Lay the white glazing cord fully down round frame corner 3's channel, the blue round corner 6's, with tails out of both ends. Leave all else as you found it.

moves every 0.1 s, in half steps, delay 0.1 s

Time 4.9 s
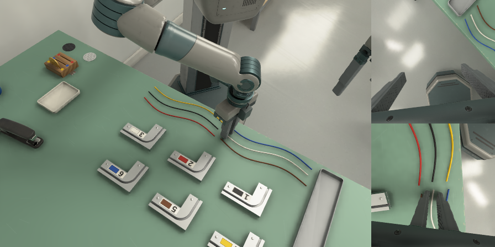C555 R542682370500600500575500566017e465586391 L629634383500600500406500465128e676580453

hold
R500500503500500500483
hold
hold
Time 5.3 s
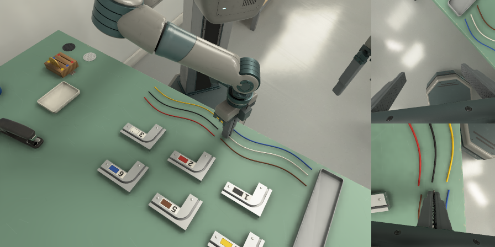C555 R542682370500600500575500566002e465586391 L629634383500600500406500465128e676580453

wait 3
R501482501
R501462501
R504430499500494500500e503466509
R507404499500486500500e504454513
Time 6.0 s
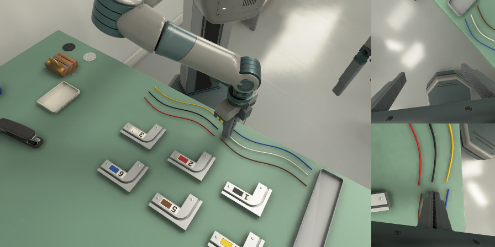C555 R543679370500600500575500566002e464584392 L629634383500600500406500465128e676580453

R514386494500472500500
R520380492501462501500
R524376487501456501500
R528376486501452501500
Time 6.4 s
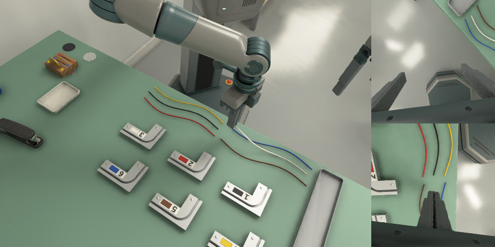C555 R545661369500600500564500577002e466576394 L629634383500600500406500465128e676580453

R530376485500450500500e532454507
R530376487500450500500
R527376490500450500500
R524376499500452500500
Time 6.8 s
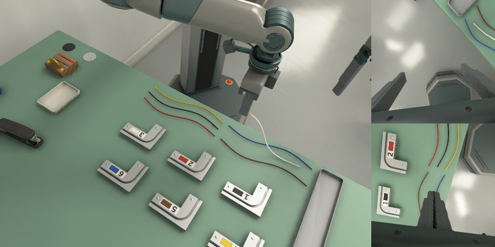C555 R550641366500600501540499591002e470568395 L629634383500600500406500465128e676580453

R517378514500450500500
R507382533500450500500e513456518
R493398561500450500500e493458524
R478418583500452500500
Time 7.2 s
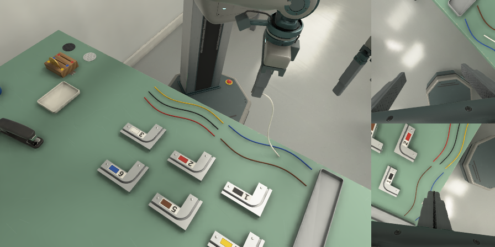C555 R552622368500600500513500599002e472561398 L629634383500600500406500465128e676580453

R465444602500452500500
R457464610500450500500
R450482614501450501500e440498525
R447492617501450501500e440500525
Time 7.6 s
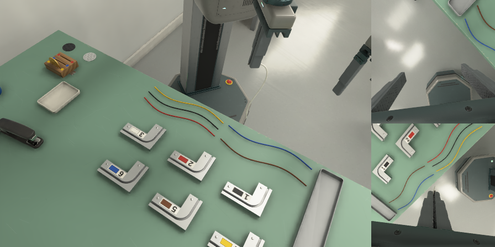C555 R547613384500600499485501599002e463558403 L629634383500600500406500465128e677580453

R446498618503452500500
R446500618503452500500
R441506614503452500500
R434514604501450501500e440520522
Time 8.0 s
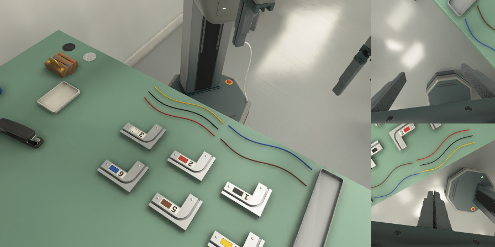C555 R539612400500600499462501592002e455558406 L629634383500600500406500465128e676580453

R425530574501450501500e431536521
R415548539503450503500e422558515
R417564495504452501500e421580508
R420572461501452501500e428588507
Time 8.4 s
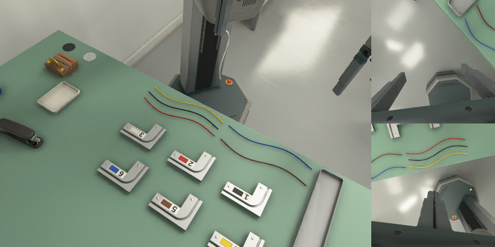C555 R526618413500600499434501576002e441566411 L629634383500600500406500465128e676580453

R425576439500454503500e435586508
R428576427494460506500
R427582420487472510500
R428586416477486514500
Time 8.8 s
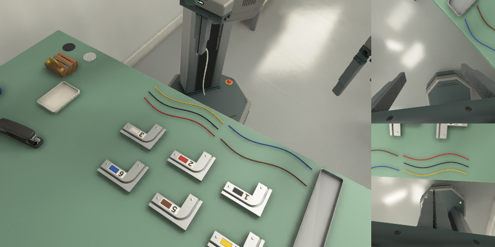C555 R515629405500600500419500559002e432577412 L629634383500600500406500465128e676580453

R431594416472494517500
R434600419469498520500
R440606425469500520500e483550503
R447610429469500520500e487550499
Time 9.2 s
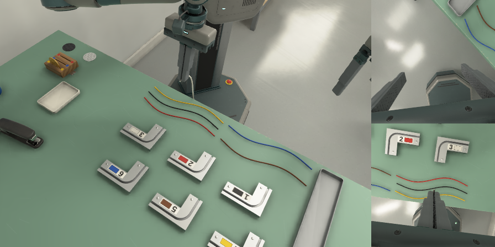C555 R503644391492599488416500553002e426588414 L629634383500600500406500465128e676580453

R455610437467500518500e493546496
R461608443470500518500e499544490
R466594449473500515500
R471576453477500511500
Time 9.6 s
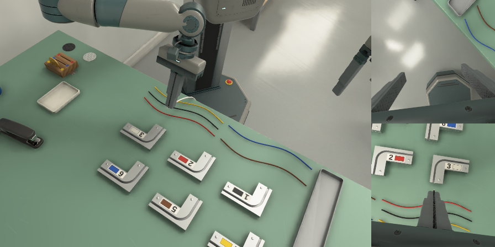C555 R494665379480593470416499554002e424597413 L629634383500600500406500465128e676580453

R475554460483500508500
R480534469487500507500
R489518480
hold
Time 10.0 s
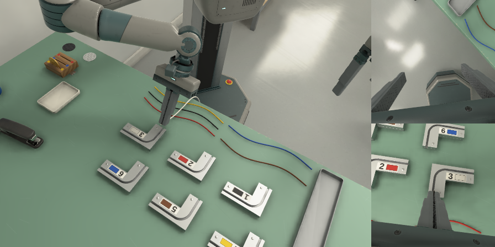C555 R490673372475589462416499554002e424601413 L629634383500600500406500465128e676580453

hold
hold
hold
hold
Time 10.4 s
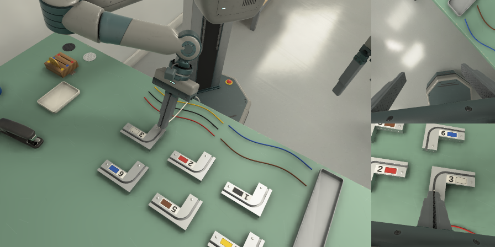C555 R489674371474588461416499554002e424601412 L629634383500600500406500465128e676580453

R500496503
R501494504
hold
hold
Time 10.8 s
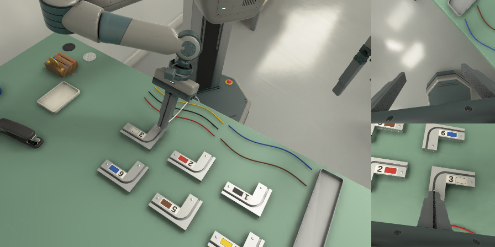C555 R489674371474588461416499554002e424601412 L629634383500600500406500465128e676580453

hold
hold
hold
hold
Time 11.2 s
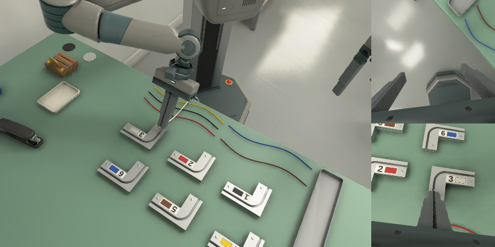C555 R489674371474588461416499554002e424601412 L629634383500600500406500465128e676580453

R493502490491498503500
R485508476484498507500
R475512460479498513500
R471510453477502514500
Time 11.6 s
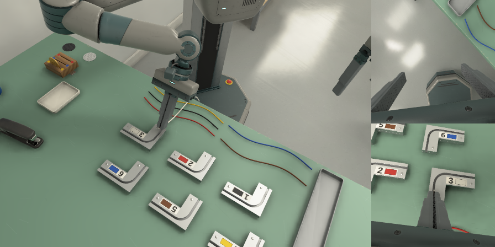C555 R488675369473586457415500553002e424602412 L629634383500600500406500465128e676580453

R473504459482512513500
R476502470490524507500
R483498480494536503500
R486496486497544500500
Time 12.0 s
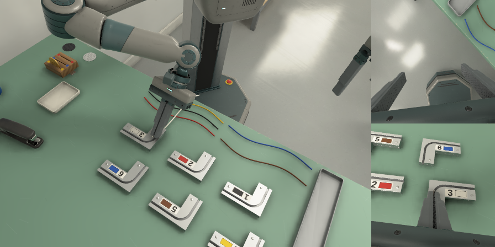C555 R483676362464580452420500560002e427604410 L629634383500600500406500465128e676580453

R487496490499548501500
R487498493500548500500e547492465
R489498494500550500500
R489496494500550500500
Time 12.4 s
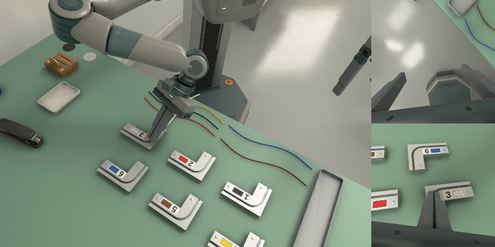C555 R481676360454580461436500577002e432603406 L629634383500600500406500465128e676580453

R487496496500550500500e544486471
R486496497500548500500e540482475
R486496497499548501500e533484479
R484498498500548500500e534482480
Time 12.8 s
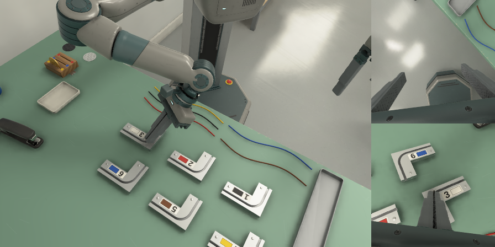C555 R479676359444580478463500593002e439600401 L629634383500600500406500465128e676580453

R484496501500550500500e531476483
R484496501500550500500
R484496504499550501500
R484496504499548501500e524490487
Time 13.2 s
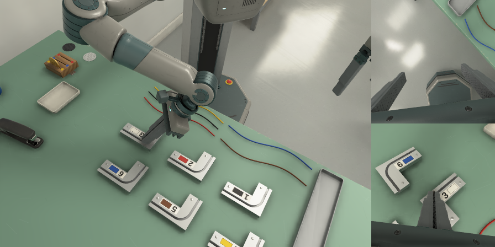C555 R476676359440580494490500600002e443598398 L629634383500600500406500465128e676580453

R483498506500548500500e521484490
R484496507500548500500e517490492
R484496510499550499500e513498493
R484498513500550500500
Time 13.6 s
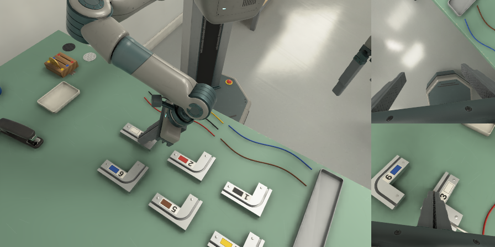C555 R474676359441580509514500599002e445596397 L629634383500600500406500465128e676580453

R486498514500550500500
R486498517500548500500
R479496521499538501500
R470498527499528501500
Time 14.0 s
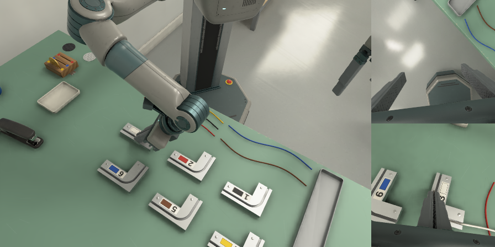C555 R471676361446580525542500591002e446597397 L629634383500600500406500465128e676580453

R460498534500516500500
R455498536499508499500
R450498535494504491500
R452498534489502483500
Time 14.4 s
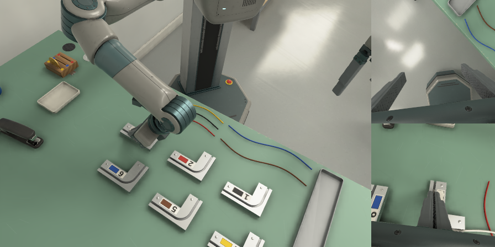C555 R465676365449580531553500585002e440598401 L629634383500600500406500465128e676580453

R455500534483500472500
R456502532479500465500
R457506531476500462500
R460510528475500460500
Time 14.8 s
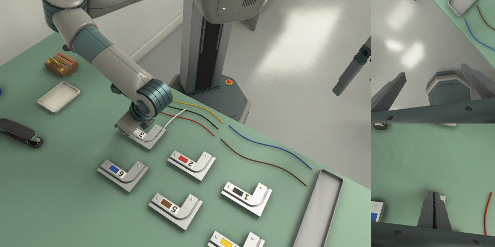C555 R457677370460588525553500585002e424600412 L629634383500600500406500465128e677580453

R462514527475500460500
R464514527475500460500
R469512522478500466500
R474508520482500473500
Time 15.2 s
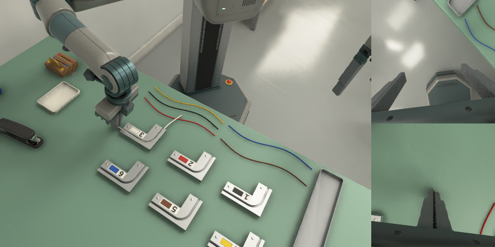C555 R450680375484598510553500585002e405608436 L629634383500600500406500465128e677580453

R484504513489500483500
R493500507
hold
hold
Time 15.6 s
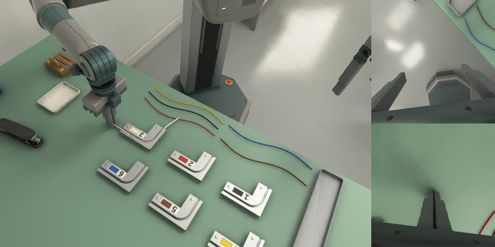C555 R447681377494600503553500585002e401610443 L629634383500600500406500465128e676580453

hold
hold
R500498503500500500514
hold
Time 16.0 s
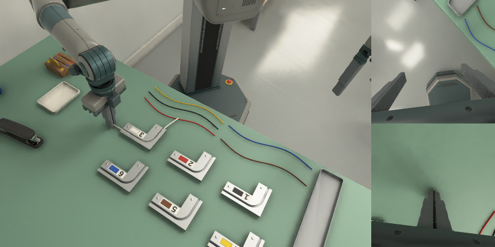C555 R447681377494600503553500585005e401610443 L629634383500600500406500465128e676580453

hold
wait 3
R501480501
R504462501
R521438502500502500500
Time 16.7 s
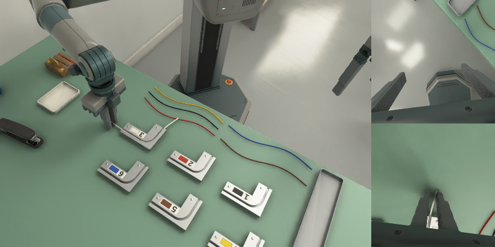C555 R447680377494600504553500585016e401610443 L629634383500600500406500465128e676580453

R541426502499504499503
R575438502499508499500
R603458502499508499503
R626478502499510499500
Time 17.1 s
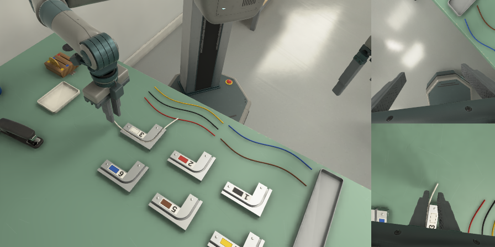C555 R455670377495600503555500583022e404607438 L629634383500600500406500465128e677580453

R634488502499510499500e554460418
R639492504500510497500
R639494504500510497504
R637494502499510496500
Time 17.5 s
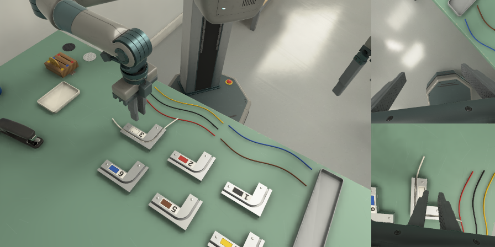C555 R476668376495600503560501580026e413601425 L629634383500600500406500465128e676580453

R637494502499510496500
R637494502499510496500e588466416
R639494504499510496504e595466417
R639494504497510497500e599464421
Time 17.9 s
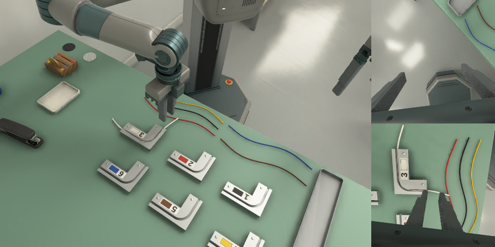C555 R496667376497600502564500577026e423597415 L629634383500600500406500465128e676580453

R639494504497510497500
R637494502497508497500
R637494502499508496500 L500498503
R637494502499510496500
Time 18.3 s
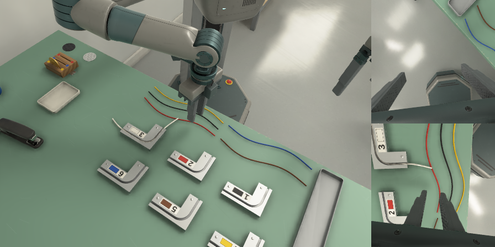C555 R521667376498600501568501573030e444591399 L629634383500600500406500465128e676580453

R634496502499510496500
R619510504499508499500e608492453
R596524503499508499500e592502462
R564530502e562508475
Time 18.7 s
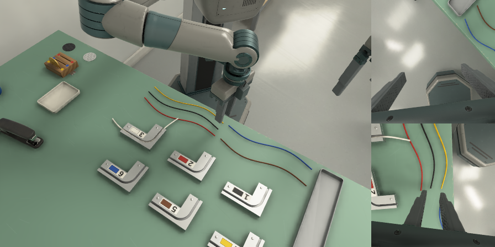C555 R542667376499600501572500569030e461589391 L629634383500600500406500465128e676580453

R534530503497504497500
R514520503
hold
R501502501
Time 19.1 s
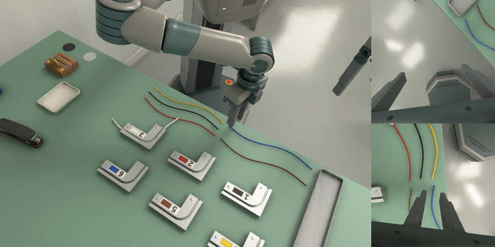C555 R548672377500600500574500567030e465590390 L629634383500600500406500465128e676580453

hold
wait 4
R499498501
hold
hold
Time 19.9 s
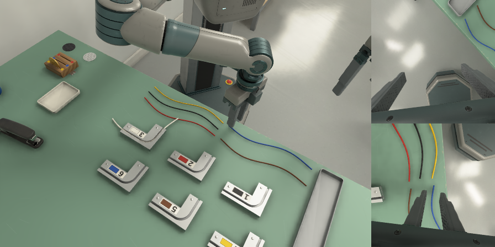C555 R548672376500600500574500567030e465591390 L629634383500600500406500465128e676580453

R499514501500502500490
R497530503
R497544503501504501500
R497546503
R499540501
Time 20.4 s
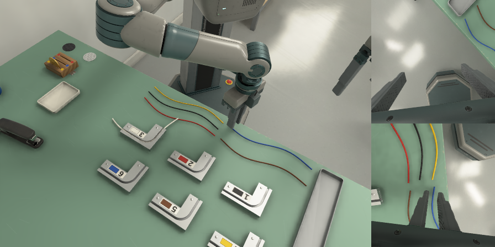C555 R547676376500600500575500567020e465593389 L629634383500600500406500465128e676580453

R500532503
R500520503
hold
hold
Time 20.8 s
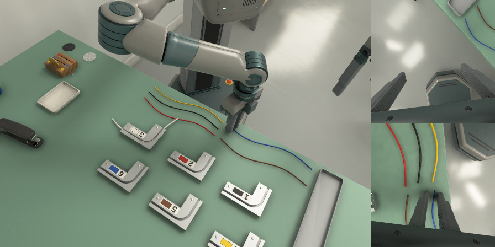C555 R547682376500600501575500566020e465596389 L629634383500600500406500465128e676580453

R501502501499500499480
hold
R501502501500500500500
hold
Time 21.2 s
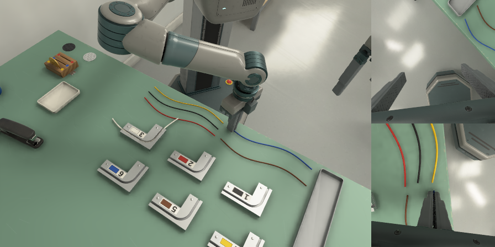C555 R547682376500600500575500566003e465596389 L629634383500600500406500465128e676580453

hold
hold
R500484503
R501464501
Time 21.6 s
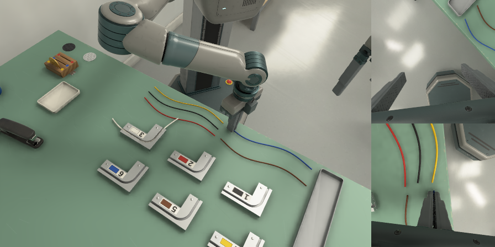C555 R547682376500600500575500566003e465596389 L629634383500600500406500465128e676580453

R503432500497494500500e503462506
R507408499497486500500e507450507
R513394496500472500500
R518390493500462500500
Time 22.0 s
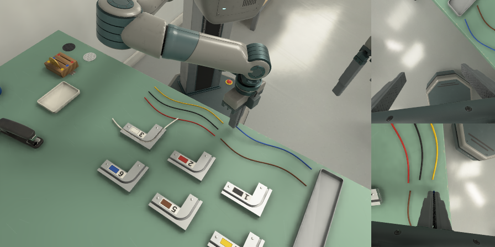C555 R548672376500600499572501569003e465589390 L629634383500600500406500465128e676580453

R521390490501454501500
R524390487500450500500
R526390489500450500500
R527390487500450500500e532454504
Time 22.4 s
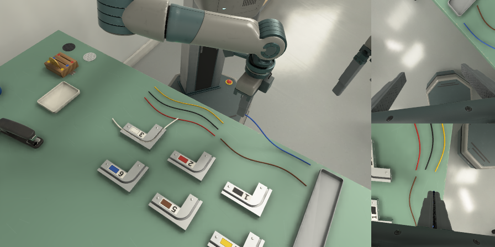C555 R551654374500600500552500585003e468582391 L629634383500600500406500465128e676580453

R526390489500450500500e537452506
R523388489500450500500
R516388493499450501500
R503390497499450501500
